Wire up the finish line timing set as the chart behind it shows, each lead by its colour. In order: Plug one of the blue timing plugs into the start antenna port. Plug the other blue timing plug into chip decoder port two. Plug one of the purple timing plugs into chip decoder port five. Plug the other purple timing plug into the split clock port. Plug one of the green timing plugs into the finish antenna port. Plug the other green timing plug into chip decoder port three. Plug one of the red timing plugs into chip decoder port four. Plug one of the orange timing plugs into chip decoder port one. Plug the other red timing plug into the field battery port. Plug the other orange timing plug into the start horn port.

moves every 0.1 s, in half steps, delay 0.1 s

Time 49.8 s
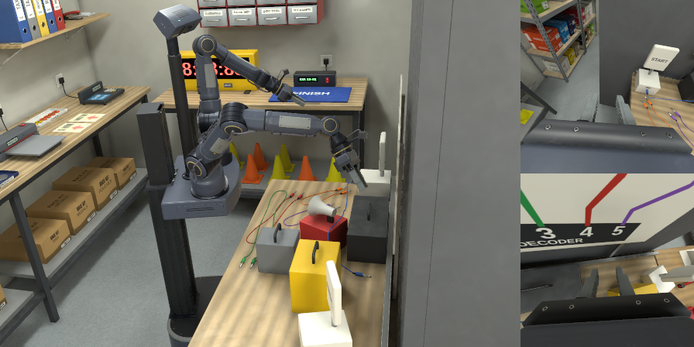C526 R567702619537584460465472410032e468646650 L538697837582557492490500400032e429617825

R478552483534496522500e525560467
R477544488531494517500e518554471
R480534493528492512500
R481526495524494509500
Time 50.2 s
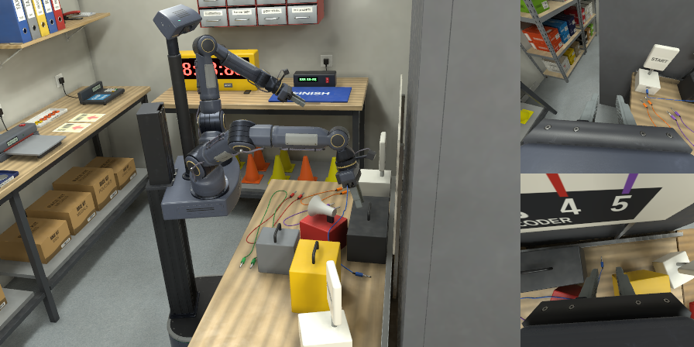C526 R563713615525595482471490405032e472658643 L538697836582557492490500400032e429617825

R485518497519496505500
R490510499511498503500
hold
hold
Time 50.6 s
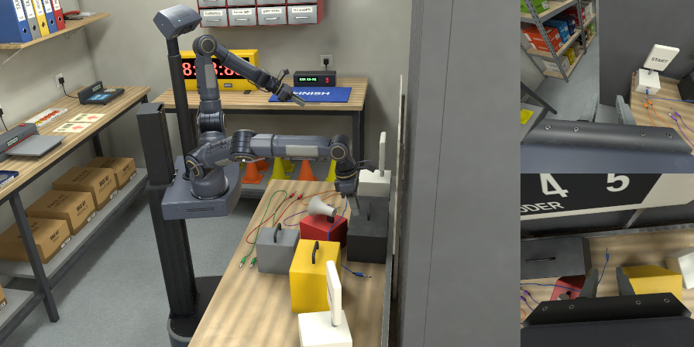C526 R561717614521598494474500403032e473661641 L538697836582557492490500400032e429617825

hold
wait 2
R498496504
hold
hold
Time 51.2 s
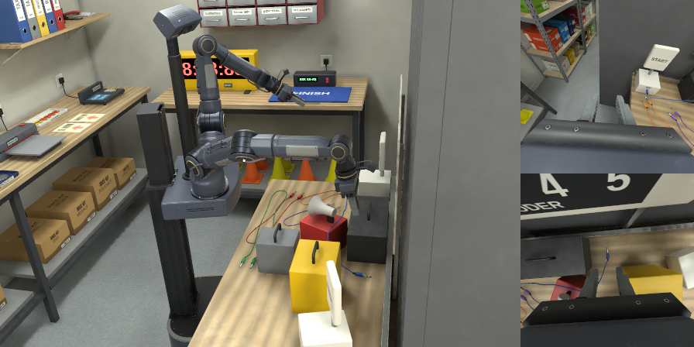C526 R561716614521598494474500403032e473661641 L538697836582557492490500400032e429617825

R498498501
hold
R498506501
R498522501501498497500
R498546501
R497568499
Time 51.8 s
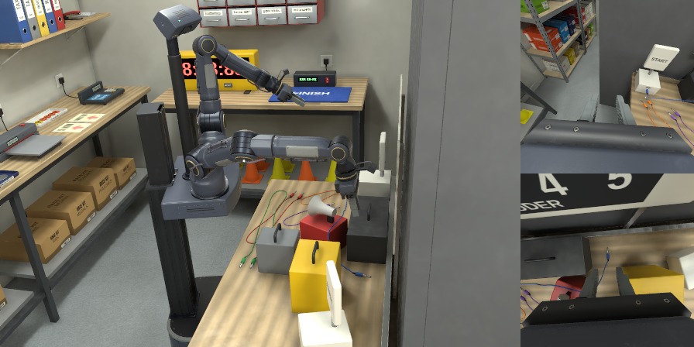C526 R561720614522597494475500403032e473663640 L538697837582557492490500400032e429617825

R498586501
R498598501
R498600501
R498588501
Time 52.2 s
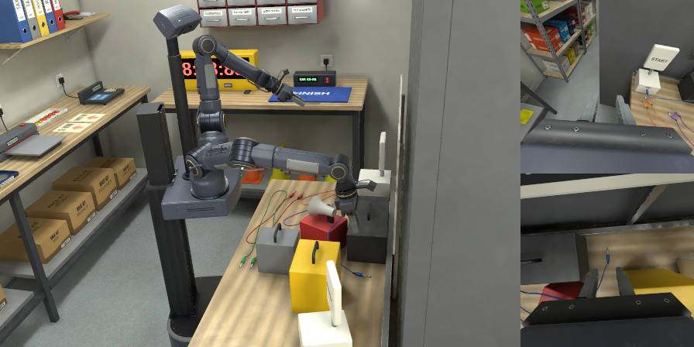C526 R561739614522597495475500403032e473670637 L538697836582557492490500400032e428617825

R498572501
R498550501
R498530501
R498512501
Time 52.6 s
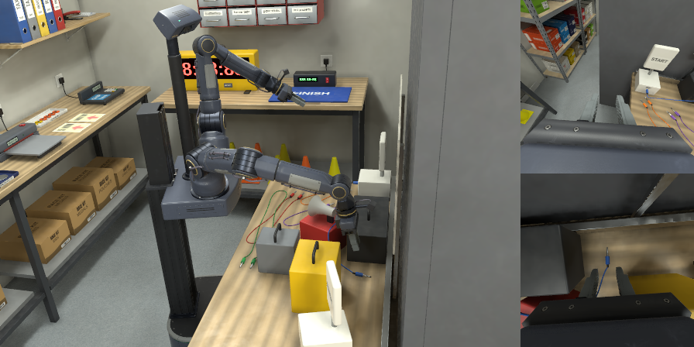C526 R561753614522597495475501403032e474676635 L538697836582557492490500400032e429617825

hold
hold
hold
R498502501497494502500
R500508500492488502500
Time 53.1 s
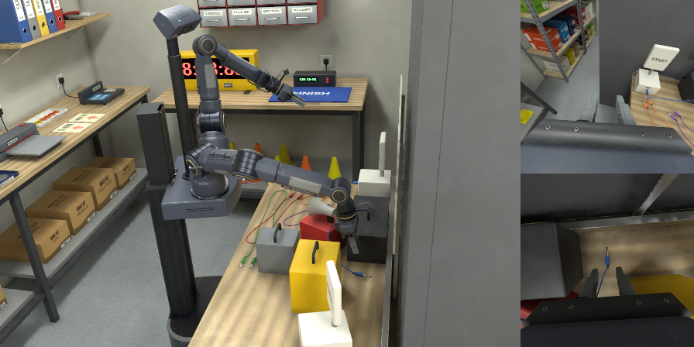C526 R561754614522597495475500403032e475676635 L538697836582557492490500400032e429617825

R504522500489482502500
R505538501488478503500
R505560501488478503500
R505576501489482502500
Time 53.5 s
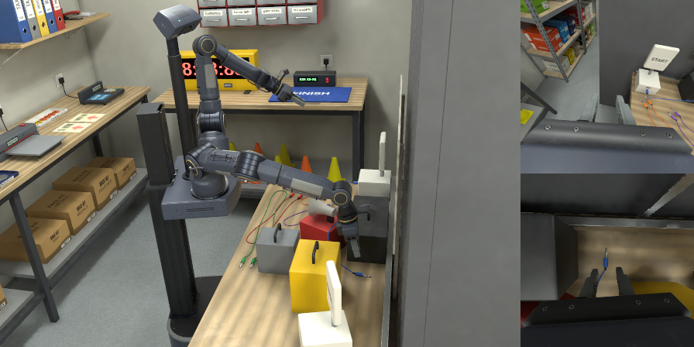C526 R562761614521597490489492401032e477680636 L538697836582557492490500400032e428617825

R502582499493488500500
R502576499496492500500
R500556500
R499536503
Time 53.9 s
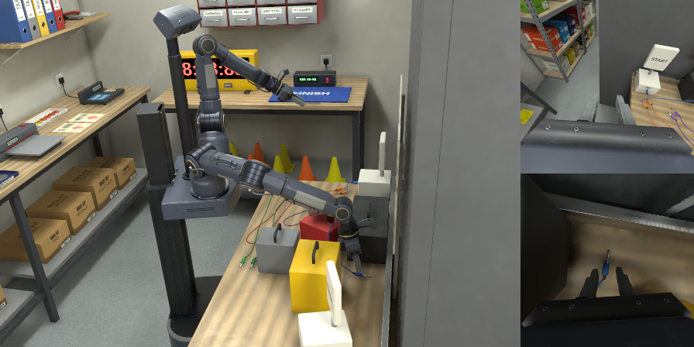C526 R563777614521597487497488401032e480690636 L538697836582557492490500400032e428617825

R498516501
R497504499
hold
R498498501500500500468
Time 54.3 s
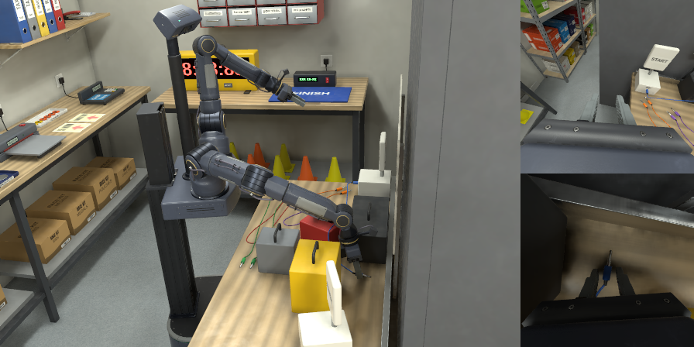C526 R563781614522597487497488401032e481691636 L538697836582557492490500400032e428617825

hold
hold
hold
hold
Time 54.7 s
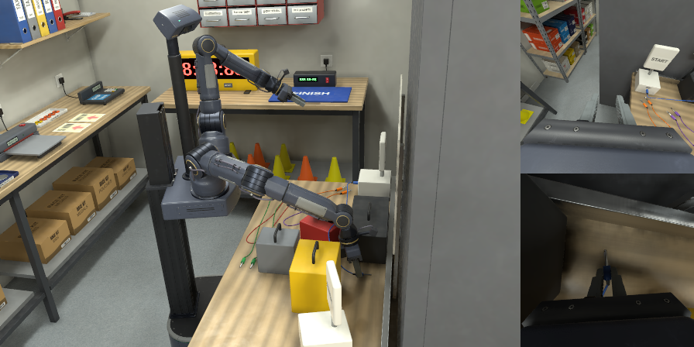C526 R563781614521597487497488401012e481692636 L538697836582557492490500400032e429617825

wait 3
R498482501
R498464501
R497448502
R498442504
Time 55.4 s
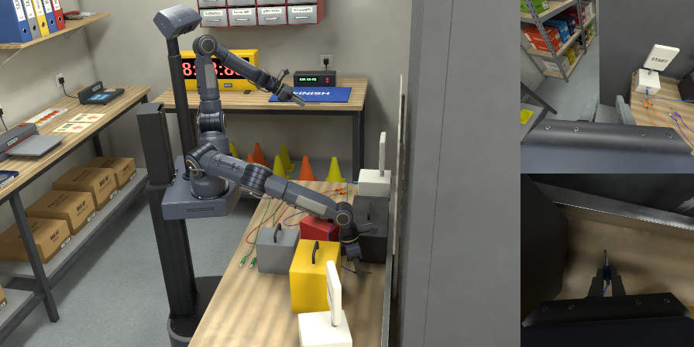C526 R563777614522597487497487401012e480688636 L538697836582557492490500400032e428617825

R500430504
R502420508
R502406511499500498500
R504398514499502498500
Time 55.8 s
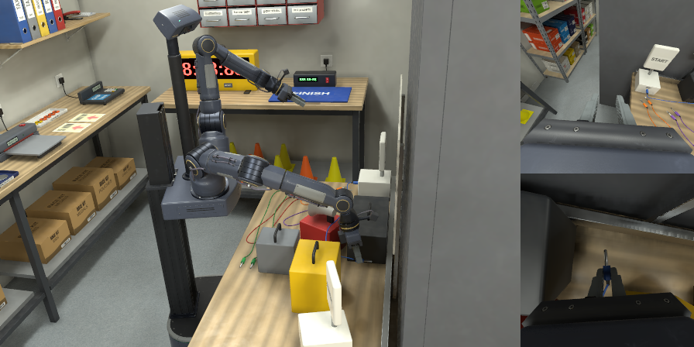C526 R564762615522597487497487401012e477678637 L538697836582557492490500400032e429617825

R505394520499502498500
R508388526499502498500
R509390532497502499500
R513392539496502498500
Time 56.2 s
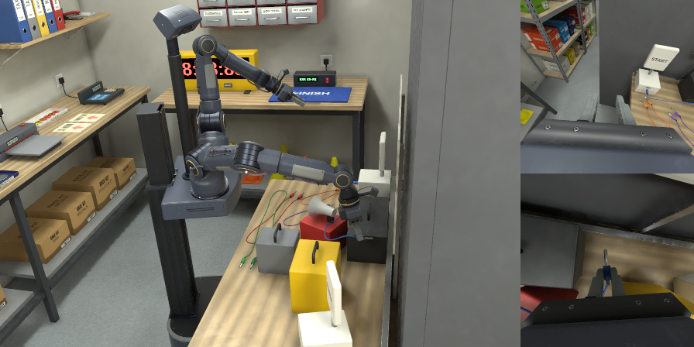C526 R565740619523596486496486401012e476666640 L538697836582557492490500400032e428617825

R514398548496502498500
R514404556495504496500
R517412569494506494500
R517424581493506495500
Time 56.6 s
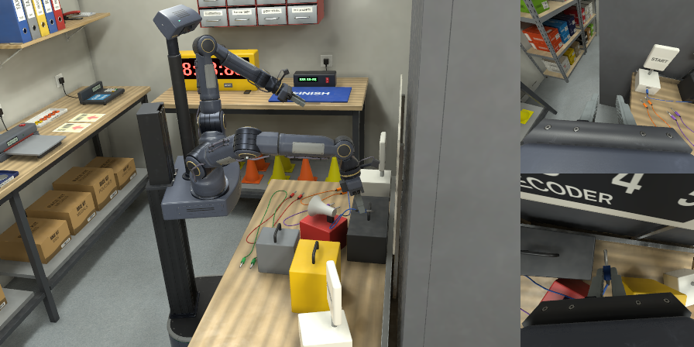C526 R569719629525595482493483402012e476656647 L538697836582557492490500400032e428617825

R518430587493506495500
R518434587493504495500
R516434588493504495500
R517430589493506495500
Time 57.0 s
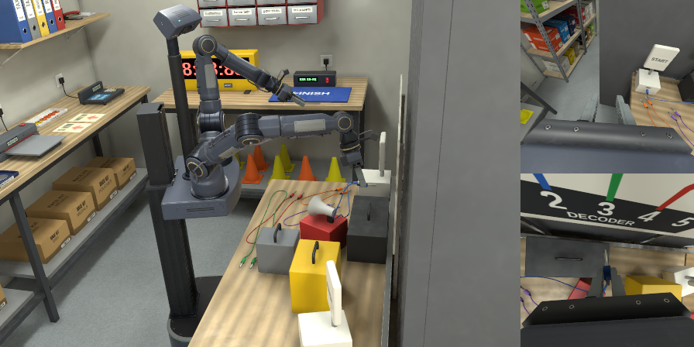C526 R573704647528593476489478403012e479649656 L538697837582557492490500400032e428617825

R518434587493506495500
R519438593493506495500
R521448596492506493500
R520458599492506493500
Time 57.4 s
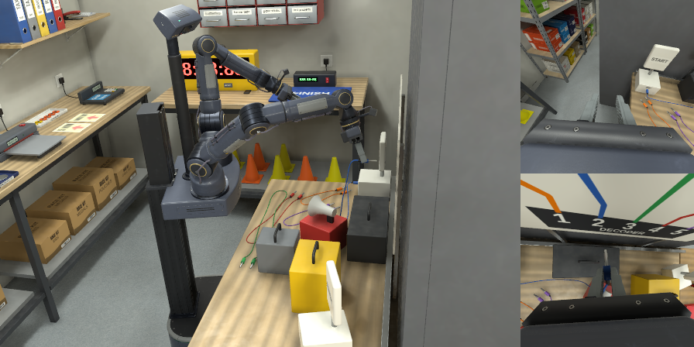C526 R577691666530591470483474405012e484646668 L538697837582557492490500400032e428617825

R521466601492506493500
R522472603491506496500
R524478606491504496500
R523484607491504496500
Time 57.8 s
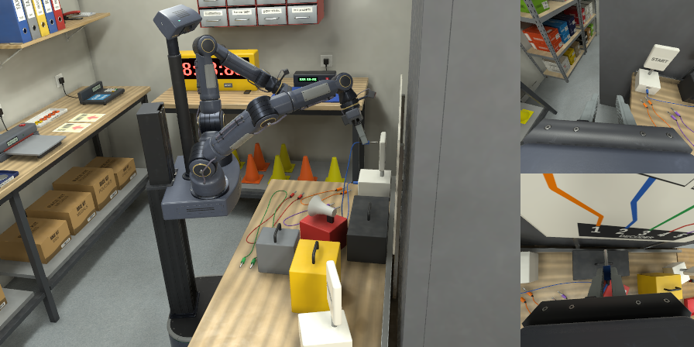C526 R582685685531588463479469407012e490646679 L538697837582557492490500400032e428617825

R521500596
R520520590
R518548575499500498500
R515572565
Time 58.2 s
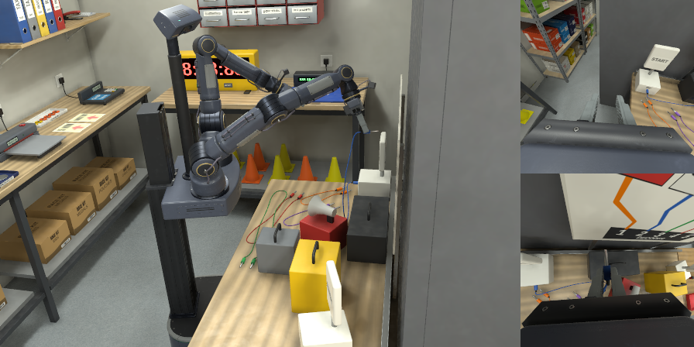C526 R587686708532586459476466409012e499653700 L538698837582557492490500400032e428617825

R511592551
R507598540
R504606530
R501608525
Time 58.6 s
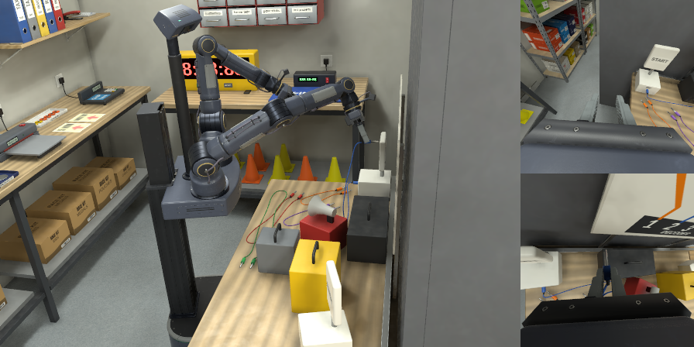C526 R590706719533585459476465409012e504661703 L538697837582557492490500400032e428617825

R498608520
R496608516
R490606510
R486594504
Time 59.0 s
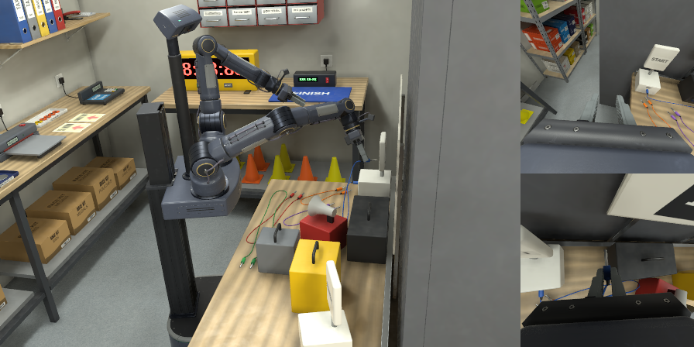C526 R590729723532585459476465409012e507669703 L538698837582557492490500400032e428617825

R488558500
R495522499
hold
hold
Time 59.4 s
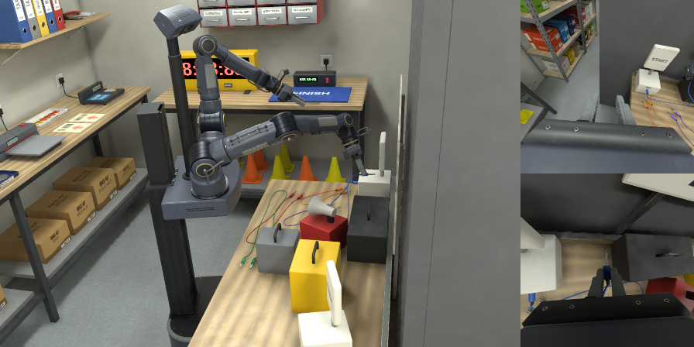C526 R588740723533585459476465409012e508671702 L538697837582557492490500400032e428617825

hold
hold
R496498498
R498498497
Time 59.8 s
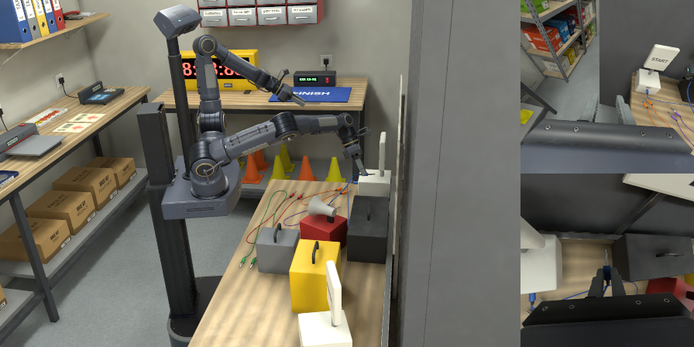C526 R588740723533585459476465409012e508671702 L538698837582557492490500400032e428617825

R498498497
hold
hold
hold
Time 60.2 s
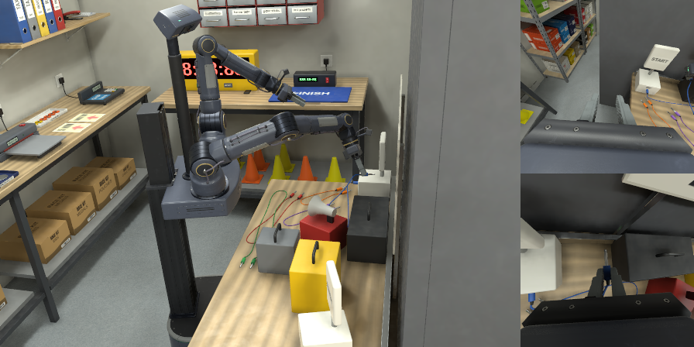C526 R588740723533585459476465409012e508671702 L538698837582557492490500400032e428617825

hold
hold
R483520487
R464540474
R446540455
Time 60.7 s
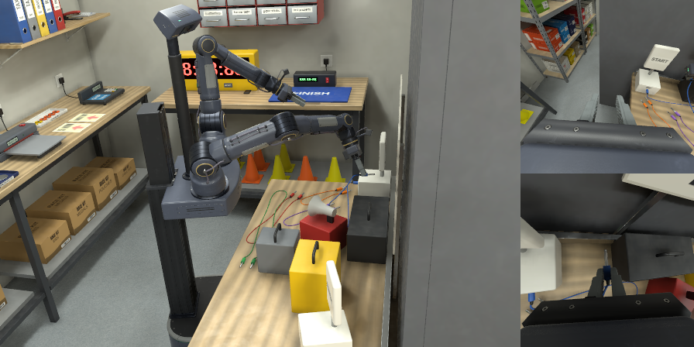C526 R586743722533585459476465409012e507670698 L538698837582557492490500400032e428617825

R436522445
R432510438
R433506440
R433506440
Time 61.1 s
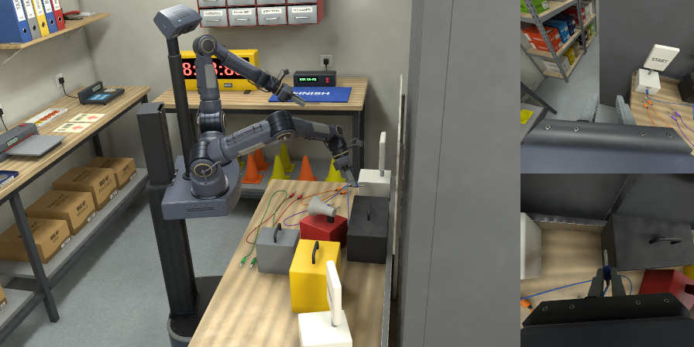C526 R573747710533585459476465409012e502661684 L538697837582557492490500400032e428617825

R434506441
R433512440
R436518442
R443534445
